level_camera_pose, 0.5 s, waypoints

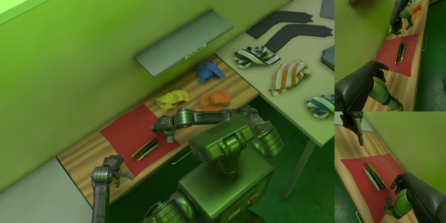R -97 1561 900, 1 100 0, -89 1 45, 14, tips 18 26 106, 17 68 108, 6 43 74, -10 40 66, -22 39 59. L -279 1554 727, 1 100 1, -12 1 -99, 72, tips 15 12 123, 15 -106 123, 6 -43 74, -10 -40 66, -21 -39 60. Base. Camera 2433, -4 83 55, 100 5 0
R476890475501600500411501545014t500500500i500500500m500500500r500500500l500500500 L430889432501600501488501401072t500500500i500500500m500500500r500500500l500500500 B500500500

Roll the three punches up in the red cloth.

R495889481500600499402501520014m500501499r500500499 L431889432501600500488501401072t501499500r500500499
